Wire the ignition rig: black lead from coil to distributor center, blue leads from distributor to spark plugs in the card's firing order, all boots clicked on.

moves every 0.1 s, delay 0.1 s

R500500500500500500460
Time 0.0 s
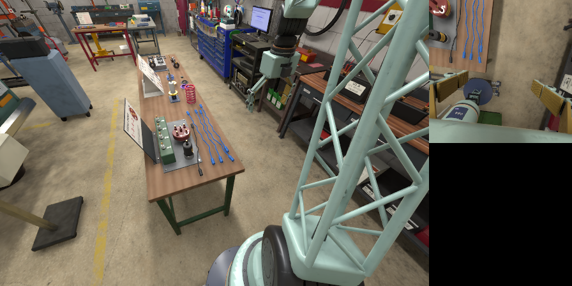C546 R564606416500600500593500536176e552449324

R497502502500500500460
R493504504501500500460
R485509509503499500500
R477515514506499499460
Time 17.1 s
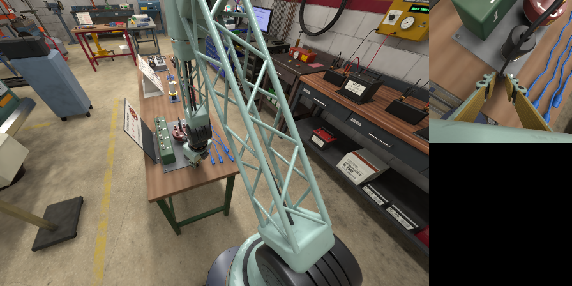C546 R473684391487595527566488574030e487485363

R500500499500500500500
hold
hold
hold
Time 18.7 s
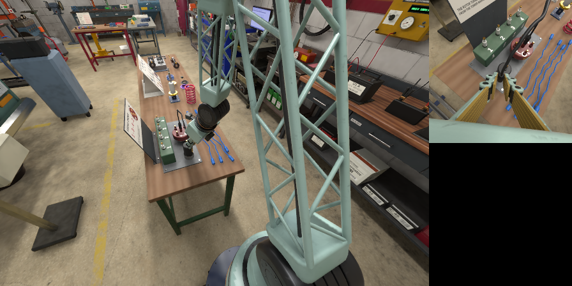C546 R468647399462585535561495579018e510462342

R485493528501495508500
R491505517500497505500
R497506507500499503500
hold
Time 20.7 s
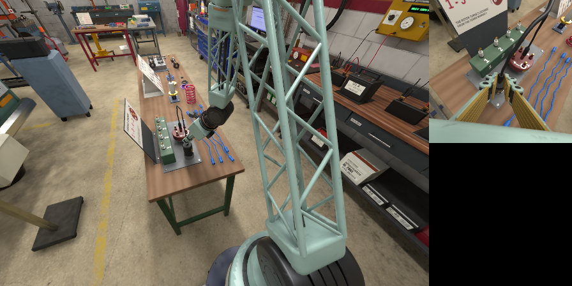C546 R463653408449579535556500583018e513471357

R499515501
R499508500
R499502500
R500498500
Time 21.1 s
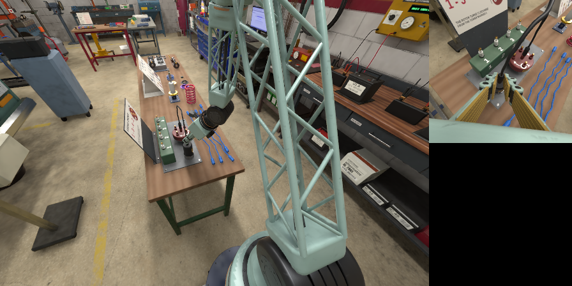C546 R463653408450579534556500583018e513470356

R500497500
hold
hold
R500497500500500500510
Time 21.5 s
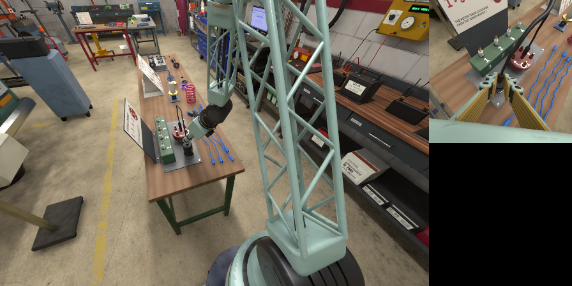C546 R463653408451580533556500583018e513469355

R500497500500500500509
hold
R500497500501500501500
R501499499
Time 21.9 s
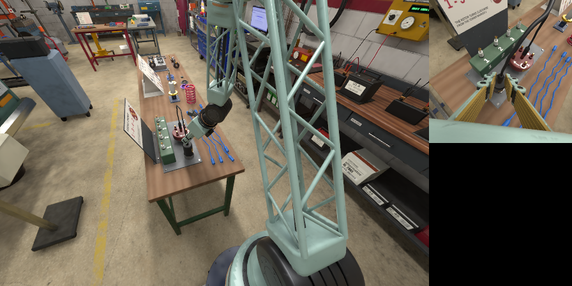C546 R463652408451581533556500583027e513469354

hold
R502498498
R506492496
R514481495
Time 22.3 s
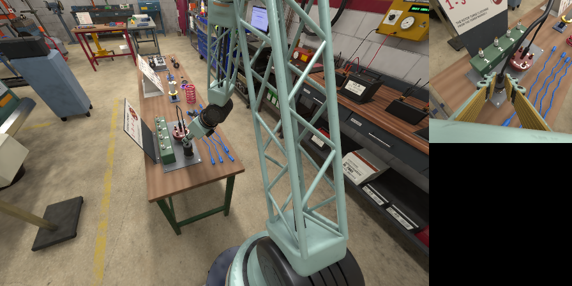C546 R463651408451580534556500583027e513469354

R523468494
R531465501500502500500
R537471515501505501500
R535486533501508501503
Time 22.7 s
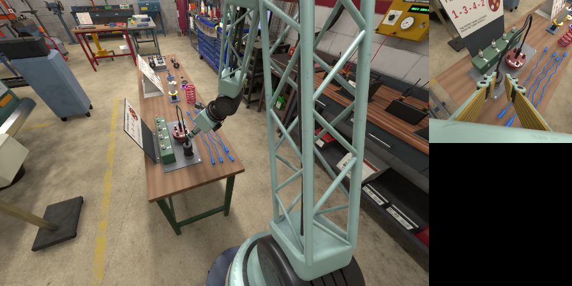C545 R473639407451580535558499582027e522460344

R527502547501510501500
R517511555502510500500
R510514559502509500500
R505513559503509500500
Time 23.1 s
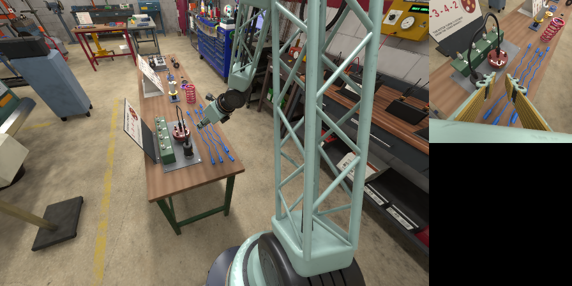C546 R483639423454579541566500575030e529462348

R501513560504509501500
R499512561505508501500
R498510561506508501500
R496510560506507501500
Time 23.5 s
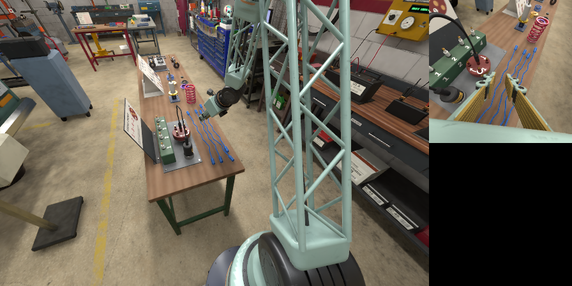C546 R484644447457577548573499568030e528471360

R494510560506507502500
R493511561505507502500
R492511560506507502500
R492510559506507502500
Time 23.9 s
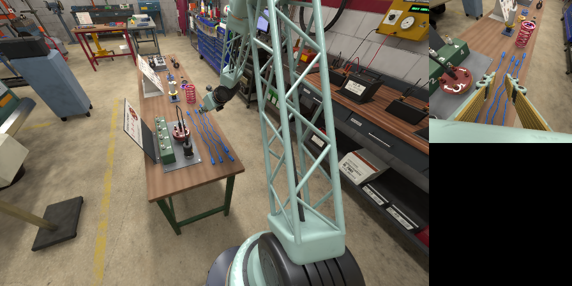C546 R482649474460573555580497561030e525481372

R492510560506507503500
R491511560506507503500
R491512560507507503500
R491512559507507503500
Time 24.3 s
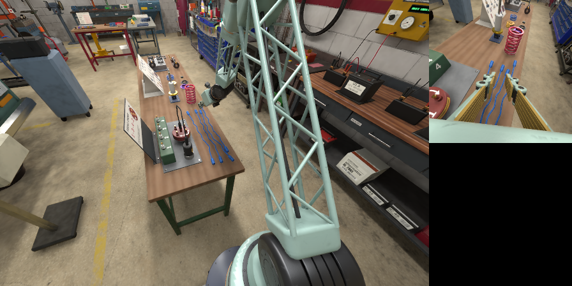C546 R479653498463569563584497554030e522493383

R491513559507506503500
R491515558507506503500
R491517558507506504500
R491519556507507504500
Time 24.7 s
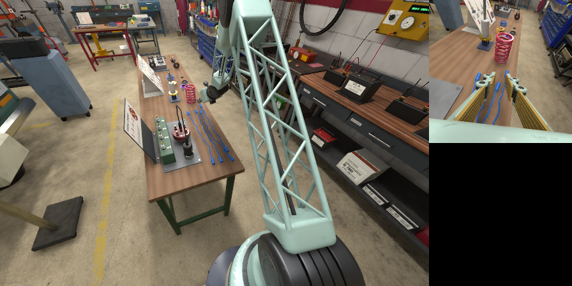C546 R476659522465563570588497547030e519508394

R491524555506507504500
R491531549505506504500
R493537541504506504500
R494536528
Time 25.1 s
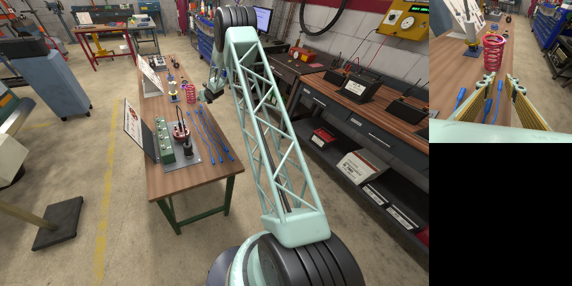C546 R473669543468558575592500540030e516527404

R496530515503503501500
R498518506
hold
hold
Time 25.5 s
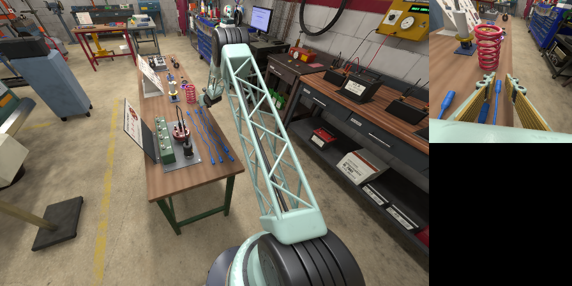C546 R472679549469556577593500537030e514540410

hold
hold
hold
R499505499499500500500
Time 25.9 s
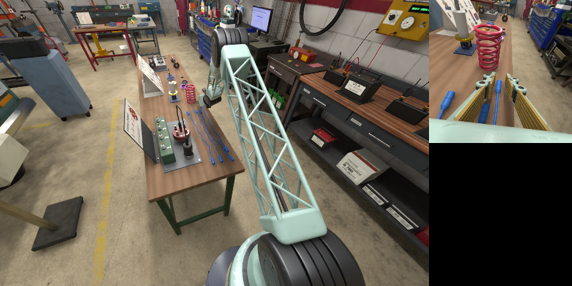C546 R472679549469555578593500537030e513541410

R499510498
R499516498498501500500
R500518499
R500516500
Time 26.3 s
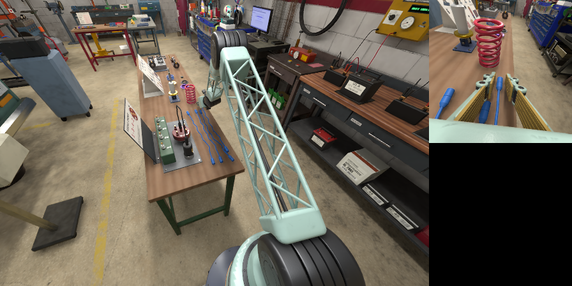C546 R472684548470557577593501536030e513543411

R500509500
R500503500
hold
R500501500500500499470
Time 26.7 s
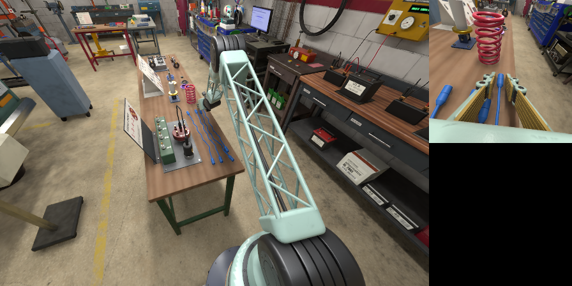C546 R472687548470557577593501536030e512546412

hold
hold
hold
hold
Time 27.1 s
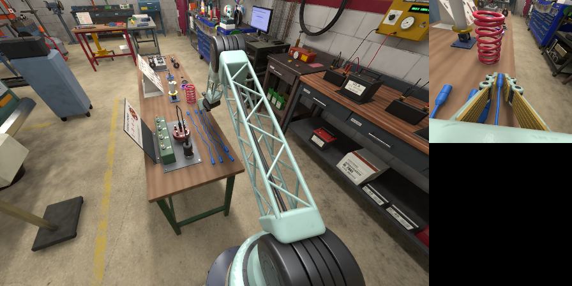C546 R472687548471557577593500536018e512546412

hold
hold
hold
R500494500
R500486498499500500500
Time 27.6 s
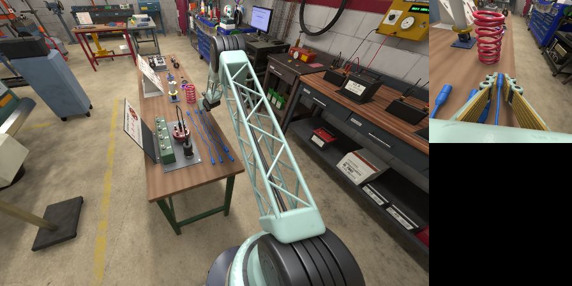C546 R472687548471557577593500536017e512546412

R497473494495503500500
R494462488491506499500
R488454479487508498500
R485452472484509498500
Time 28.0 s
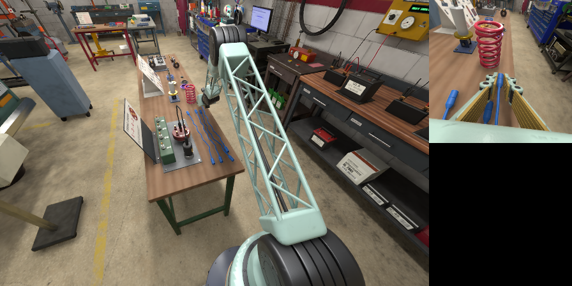C546 R471678546473560575595502533017e511537408

R479457465481510499500
R475462460480510499500
R471468456480509499500
R470472455480508500500
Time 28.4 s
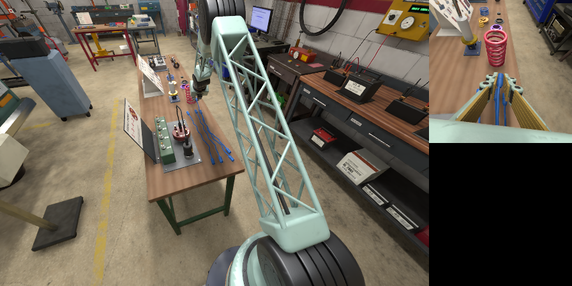C546 R463660533482576563598508519017e503517396

R469477453479508501500
R468479454479507501500
R467481453478507501500
R467482454478506502500
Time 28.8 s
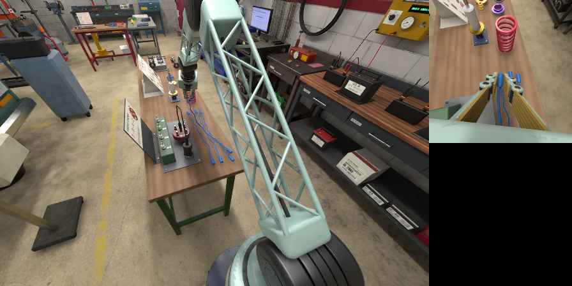C546 R451650514488590543599511505017e496508387

R468484455478506502500
R469486456478505502500
R469487456477504502500
R470488456477504502500
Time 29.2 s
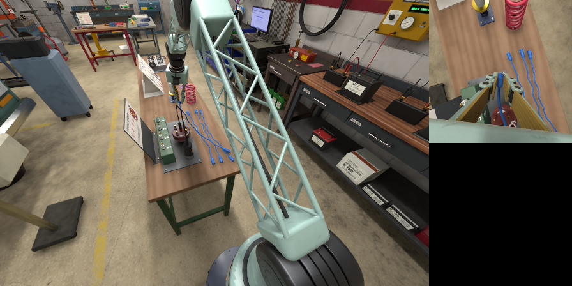C546 R440644498489597521599513494017e490507385

R470489456477503502500
R470492456476503501500
R471494456476501501500
R473497457476501501500
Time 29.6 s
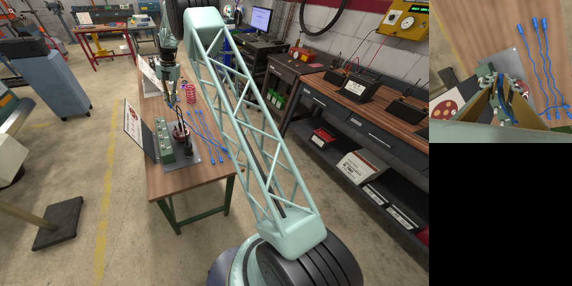C546 R428639481488599494598511485017e484514387

R474502458476500501500
R476508460476499500500
R479515464478498499500
R484518470480498499500
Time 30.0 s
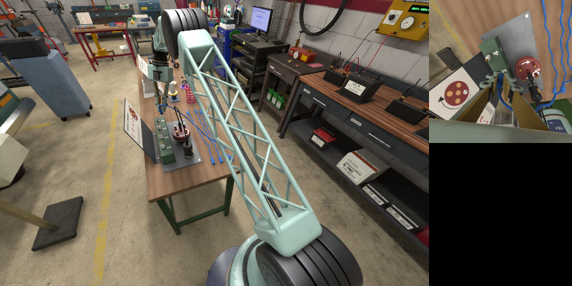C546 R417638464488593466598506481017e477529392

R490518480485499499500
R495515490490499500500
R499509496
hold
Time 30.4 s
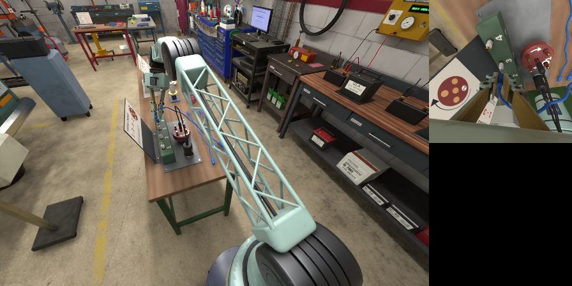C546 R411645453491584446599500483017e472548398

R500500500499501500500
hold
hold
hold
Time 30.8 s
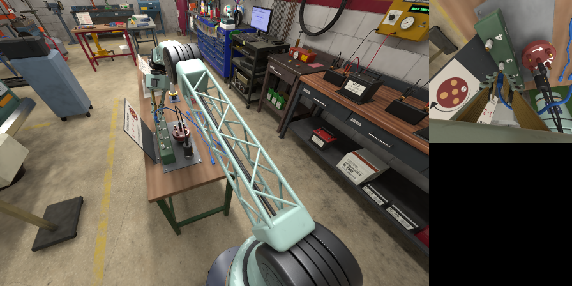C546 R411646453490582443599500483017e472550399

hold
hold
R500503500500499500500
R500507500501499500500
R499511499
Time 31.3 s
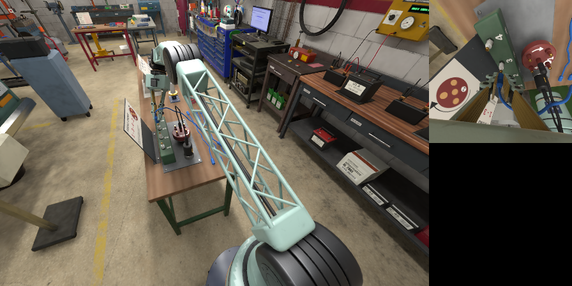C546 R411647453490582443599500483017e472551399

R500512499
R500512500
R500513501
R499512499
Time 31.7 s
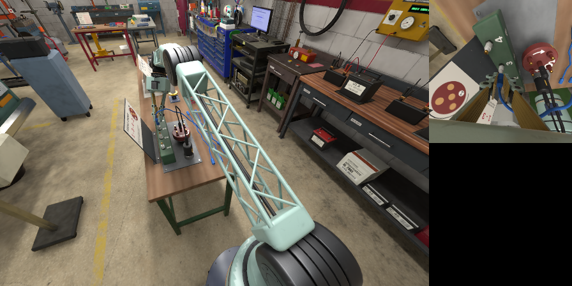C546 R411651453490582443599500484017e472552399

R500512500
R500514499
R500519499
R500520498
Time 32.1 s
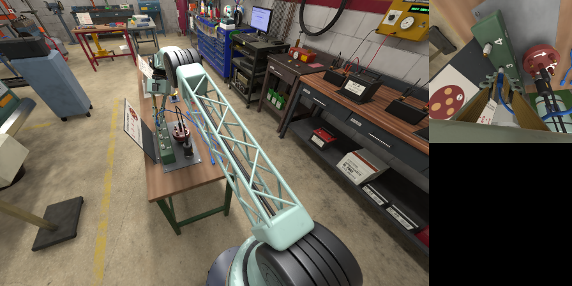C546 R410653453490582443599501484017e471555400

R500521498
R500515498
R500509499
R500503499
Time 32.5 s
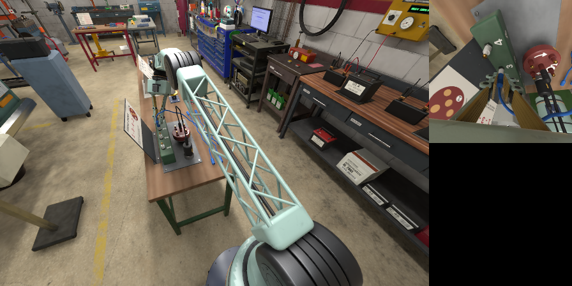C545 R410654454490581443599500484017e471556401

R500498499
R500497499
hold
R500497500
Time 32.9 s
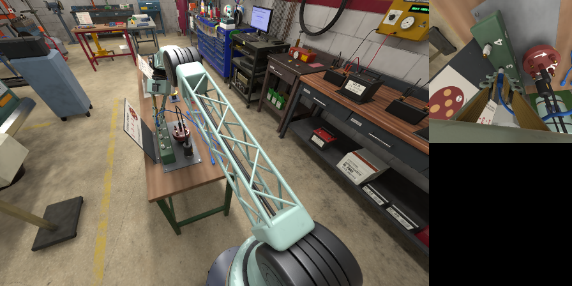C546 R411654453490582444599501483017e472553399

hold
R500497500499500500510
hold
hold
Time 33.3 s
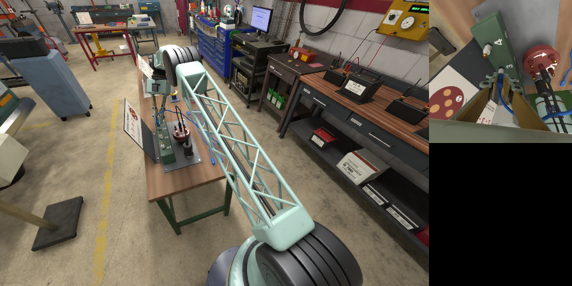C546 R411654453491582444599500484017e472553399

hold
hold
hold
R500499501
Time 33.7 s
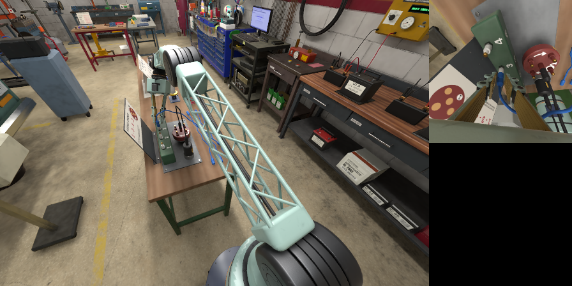C546 R411653453490582444599500484027e472553399

R501493505
R504485510
R512474518500499500500
R522466525500497500500
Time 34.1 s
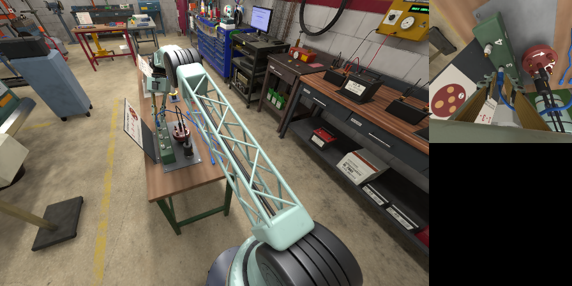C546 R411650455491582444599500484027e472555400

R537471523501492501500
R549482516501485501503
R557491509501481501500
R560499509501480500500
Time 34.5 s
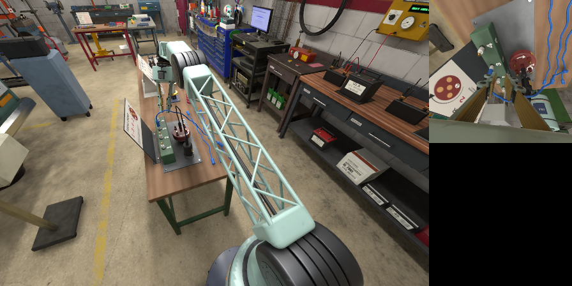C546 R424639464495583445600502494027e478556404

R561502507501480500500
R561504507502480500500
R561506505503479500500
R561506503503479500500
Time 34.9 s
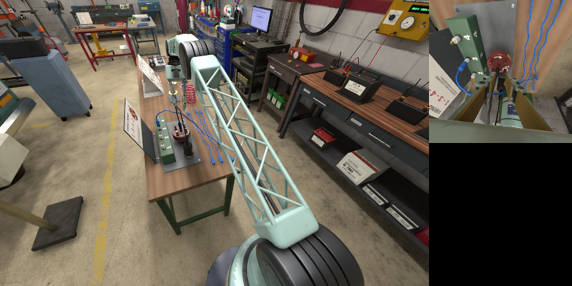C546 R449639467508584447598504521030e486547404

R560508497504479499500
R559510490504479499500
R553510480504480500500
R549513473503480500500
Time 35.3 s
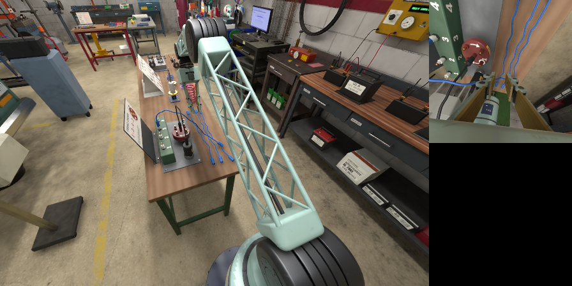C546 R473643466520586453588505547030e494531400

R543515464503481500500
R538517459504481500500
R537520458504480500500
R537524460503480500500
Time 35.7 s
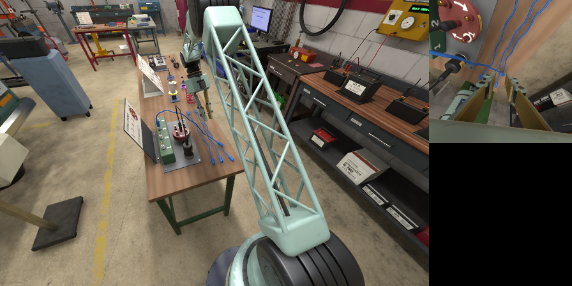C546 R489648455528588461575505566030e499510390

R537530464502481500500
R537534468502481500500
R532540473502481501500
R524543478502482501500
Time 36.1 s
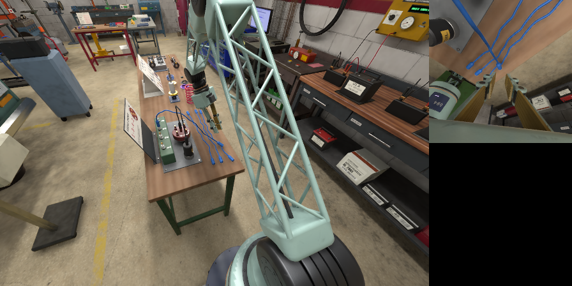C546 R504659440536590474555502583030e502499383

R512538486502486501500
R501527494501491500500
R497513499501495500500
R498505500
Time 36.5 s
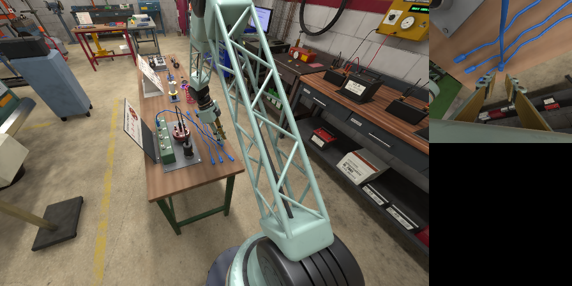C546 R512675432539591485535501594030e500501384

hold
hold
R498504500499500499500
R496508501499500498500
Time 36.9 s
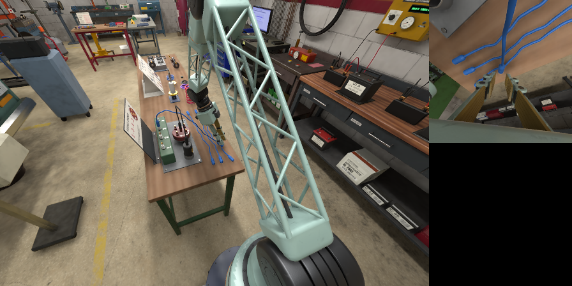C546 R512677432540591486532500595030e500501384

R493514503499500498500
R492515503500500498500
R493512502
R495508501
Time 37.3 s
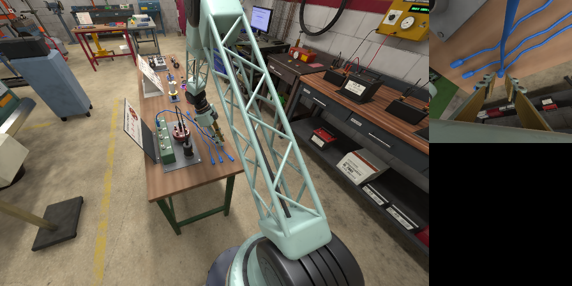C546 R510681433542590485532501595030e496506386

R498503500
hold
hold
R500500500500500500470
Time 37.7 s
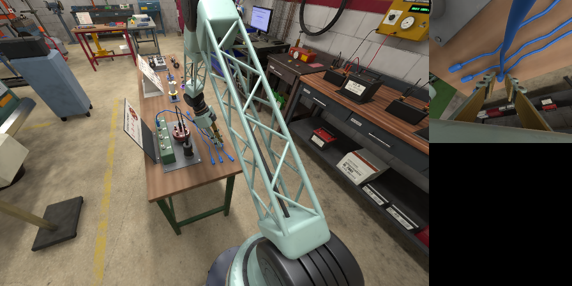C546 R508684433543589485532500595030e495508387

hold
hold
hold
hold
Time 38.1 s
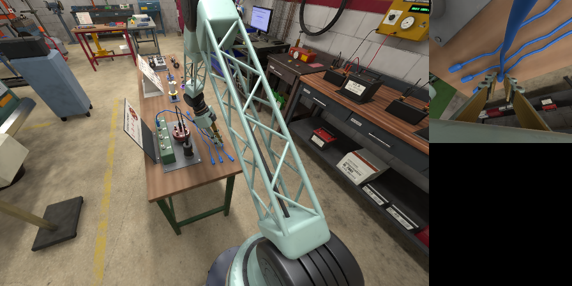C546 R508684433543589485532500595019e495508387

hold
hold
hold
hold
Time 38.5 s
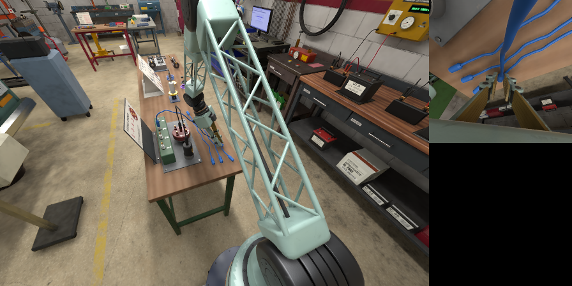C546 R508684433543589485532500595018e495508387

hold
R500493500
R500484500501500500500
R499469499506503500500
R498458498511507499500
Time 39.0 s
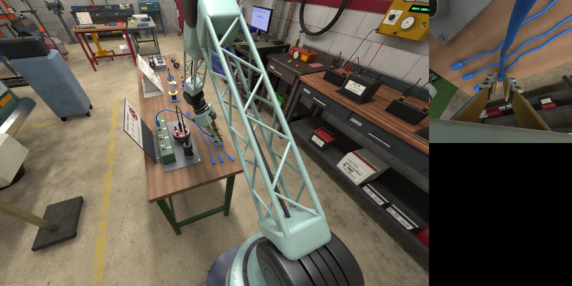C546 R508680433543589487532499595018e495506386

R496449497515509498500
R495447497516510498500
R494447497516511499500
R493446497516511500500
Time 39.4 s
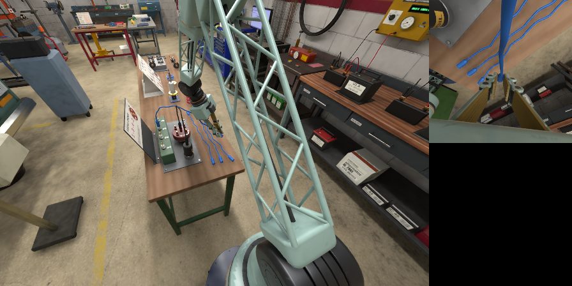C546 R506659432543590501544478587018e497488371

R491447496516511501500
R488449495517511502500
R483450494517510503500
R479451492517509504500
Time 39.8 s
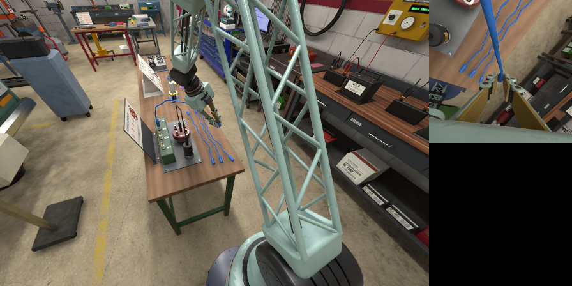C546 R502638430541589517558460571018e500472353

R472453490517508506500
R466457489517507507500
R460460488516507509500
R456463487515506510500
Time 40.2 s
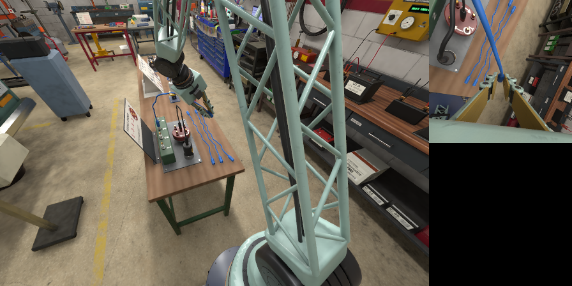C546 R492621427537587533567451555018e501459332

R453467487514505512500
R450471486513505513500
R448476487512505514500
R446480489512505515500
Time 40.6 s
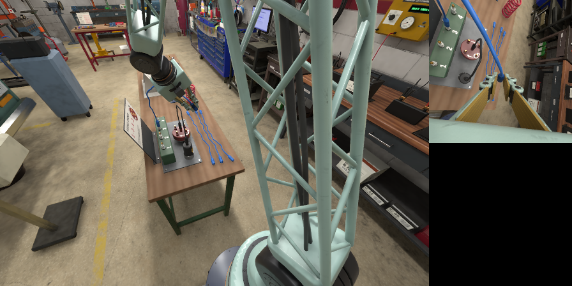C546 R470605420526583550580453536018e501452316

R444488492510504515500
R443497496508504515500
R446513502506506515500
R452529509504507514500
